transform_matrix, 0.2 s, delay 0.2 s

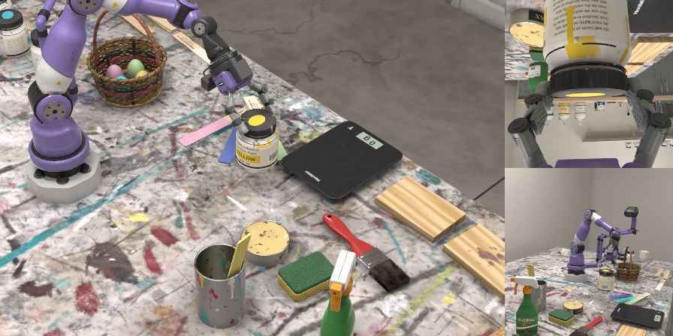R 401 6 170, 52 -45 -72, 65 76 -1, 69. Camera 461 -1284 1173, -4 75 -66, 100 6 0
matrix: -0.552 0.650 0.523 0.401 0.465 0.760 -0.454 0.006 -0.692 -0.007 -0.722 0.170; gripper: 0.069

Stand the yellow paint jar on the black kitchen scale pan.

matrix: -0.698 0.249 0.672 0.488 0.179 0.969 -0.173 0.045 -0.694 0.000 -0.720 0.169; gripper: 0.060
